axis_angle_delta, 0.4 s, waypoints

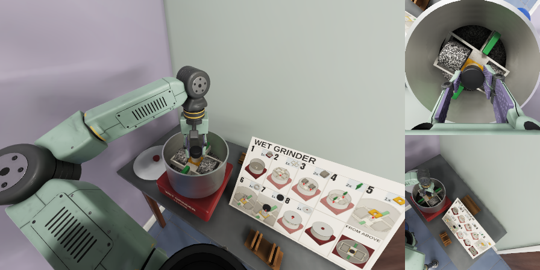R 599 28 226, -1 0 -100, -3 100 0, 44. Base. Camera 242 0 581, 78 0 -62, 1 -100 0

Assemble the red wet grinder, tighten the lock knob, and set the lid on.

position: 0.0 0.0 0.0; rotation: 0.00 0.00 -1.00 4.0; gripper: 3.5
base: 0.0 0.0 0.0
